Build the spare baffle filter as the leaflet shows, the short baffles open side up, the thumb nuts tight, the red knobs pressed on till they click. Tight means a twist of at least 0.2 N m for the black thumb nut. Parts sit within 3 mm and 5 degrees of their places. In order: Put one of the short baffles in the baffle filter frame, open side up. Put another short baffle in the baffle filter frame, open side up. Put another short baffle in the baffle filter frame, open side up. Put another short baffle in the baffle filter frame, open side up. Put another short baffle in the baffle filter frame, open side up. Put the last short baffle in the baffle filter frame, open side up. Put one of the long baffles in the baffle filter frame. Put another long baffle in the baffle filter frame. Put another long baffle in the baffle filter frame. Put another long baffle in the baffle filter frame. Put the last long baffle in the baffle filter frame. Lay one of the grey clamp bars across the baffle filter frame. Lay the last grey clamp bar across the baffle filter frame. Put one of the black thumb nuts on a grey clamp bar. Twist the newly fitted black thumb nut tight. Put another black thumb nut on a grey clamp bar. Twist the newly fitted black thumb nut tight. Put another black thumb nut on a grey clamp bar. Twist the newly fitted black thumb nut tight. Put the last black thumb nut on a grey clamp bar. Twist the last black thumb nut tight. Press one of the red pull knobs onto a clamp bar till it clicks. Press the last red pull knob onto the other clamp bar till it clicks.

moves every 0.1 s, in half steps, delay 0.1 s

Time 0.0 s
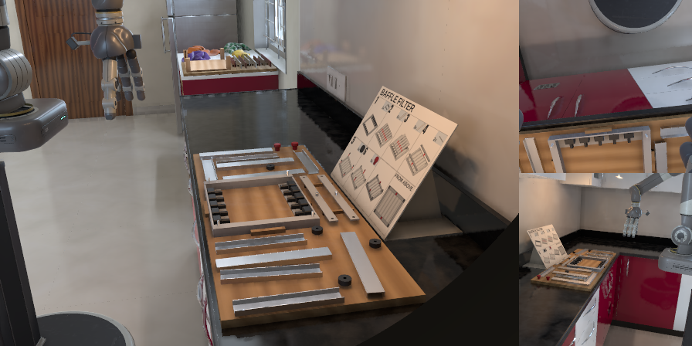C521 R412565557500600500499500600152t500408676i530590678m500590678r470590678e329456592

hold
B500500496
B500500485
B500500471
R500500497 B500500457
B500500446
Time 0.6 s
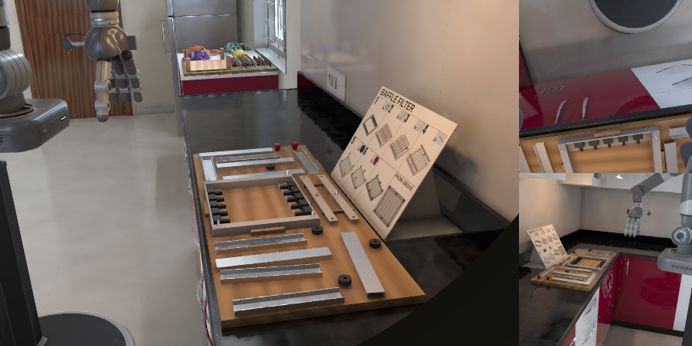C521 R410565551500600500505500600152t500408676i530590678m500590678r470590678e329456592

R499500499 B500500437
B500500431
B500500428
B500500428
B500500432
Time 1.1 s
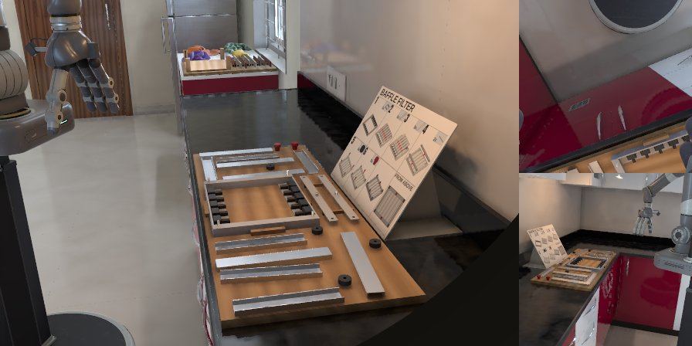C521 R396565528500600500530500595152t500408676i530590678m500590678r470590678e327456587

B500500439
B500500448
B500500459
B500500472
B500500486
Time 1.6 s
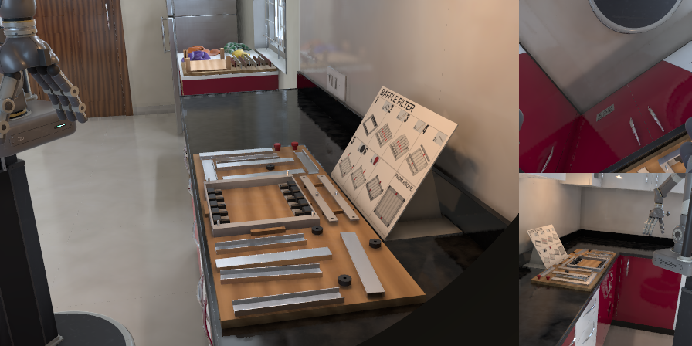C521 R380565512500600500550500587152t500408676i530590678m500590678r470590678e325456584

R501500501 B505500497
B515500501
B528500501
R506502497 B540500501
B550500501
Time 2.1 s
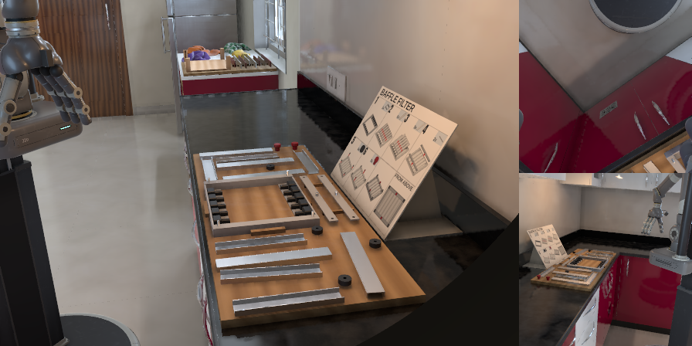C521 R389565506500600500550500587152t500408676i530590678m500590678r470590678e335456578

B557500501
B561500501
B561500501
B559500501
B553500501
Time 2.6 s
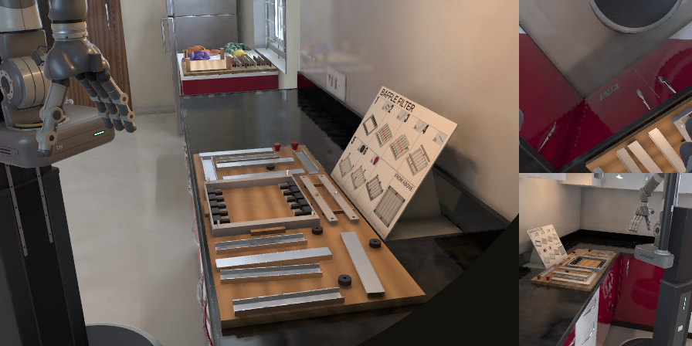C521 R418565490500600500550500587152t500408676i530590678m500590678r470590678e363456562

B543500500
B532500500
B520500500
hold
hold
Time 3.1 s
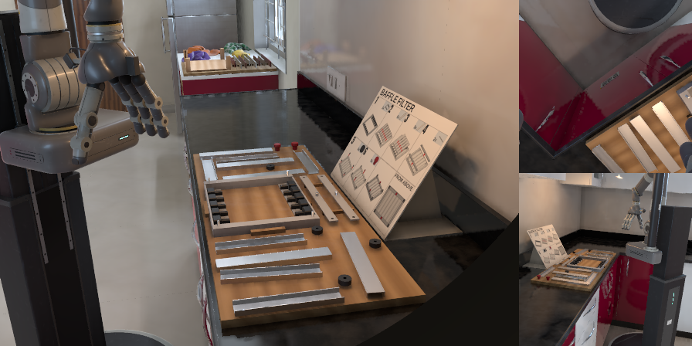C521 R431565482500600500550500587152t500408676i530590678m500590678r470590678e376456554

hold
hold
hold
hold
R506502508500512500500t500501500i500499500m500499500r500499500
